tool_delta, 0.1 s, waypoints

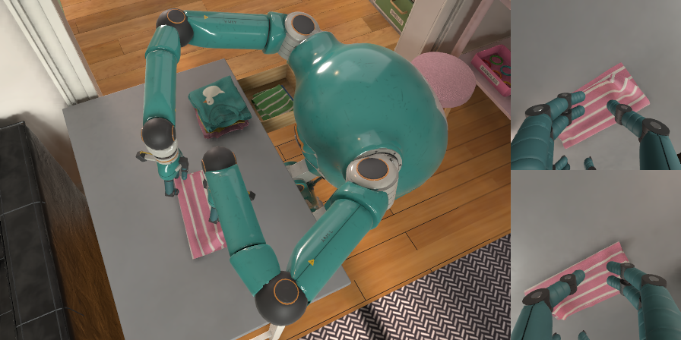R -194 963 508, 3 100 1, 15 -2 99, 30, tips 0 -24 145, 12 23 146, -12 23 146. L -71 959 432, -3 100 1, -33 0 -95, 31, tips 0 24 145, 12 -23 146, -12 -23 147. Base. Camera 1740, 2 87 50, 100 -2 0

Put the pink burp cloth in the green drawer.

R483461519497494464501t500499500i500501500m500502500 L483476523498494450501t500501500i500499500m500500500 B500500500
